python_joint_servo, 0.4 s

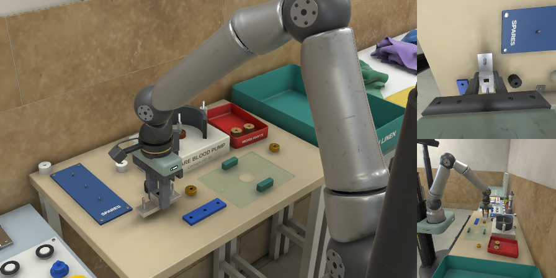R joints 21 25 37 115 -20 47 -64, 482 74 34, 0 0 -100, 100 1 0, 30. Torso joints 414. Camera -239 576 710, 64 -57 -52, -66 -75 1
arm.servo_j([0.362, 0.429, 0.639, 2.001, -0.346, 0.824, -1.110])
arm.gripper.move(0.030)
torso.move(0.414)

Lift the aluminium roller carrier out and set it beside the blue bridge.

arm.servo_j([0.359, 0.434, 0.635, 2.005, -0.352, 0.814, -1.105])
arm.gripper.move(0.000)
